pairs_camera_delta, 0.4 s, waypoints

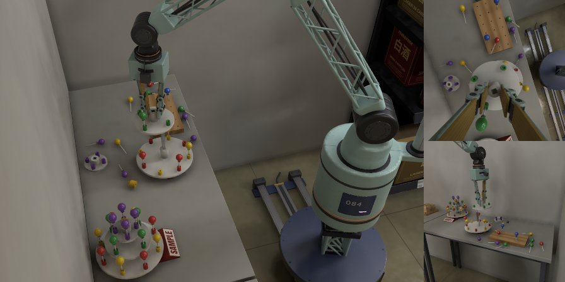R -213 -109 1775, -2 72 70, 98 14 -11, 31. Base. Camera 1397, 0 -72 -69

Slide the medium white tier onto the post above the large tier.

position x=+29 y=+23 z=-10 rotation rx=-0.6 ry=+1.9 rz=+0.8 grip=-31 | base forward=+0 left=+0 turn_left=+0.0
